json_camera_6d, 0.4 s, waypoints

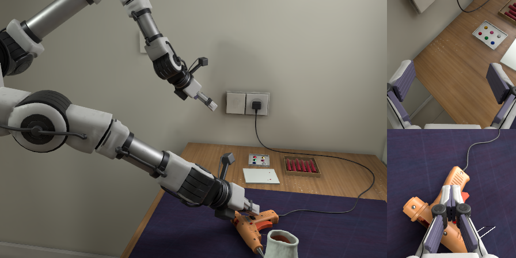R 148 201 837, 67 40 62, 73 -22 -65, 0. L 43 -92 1171, 56 46 69, 53 44 -73, 96. Camera 492, 0 -95 -30
{"right": {"position": [0.148, 0.201, 0.837], "rotation": [0.124, -0.888, 0.442, 0.729, -0.221, -0.648], "gripper": 0.000}, "left": {"position": [0.043, -0.092, 1.171], "rotation": [0.631, -0.775, -0.001, 0.534, 0.436, -0.725], "gripper": 0.096}}

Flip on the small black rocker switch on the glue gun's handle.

{"right": {"position": [0.142, 0.169, 0.806], "rotation": [0.124, -0.888, 0.443, 0.734, -0.219, -0.643], "gripper": 0.000}, "left": {"position": [0.044, -0.092, 1.171], "rotation": [0.635, -0.772, 0.001, 0.534, 0.438, -0.723], "gripper": 0.096}}
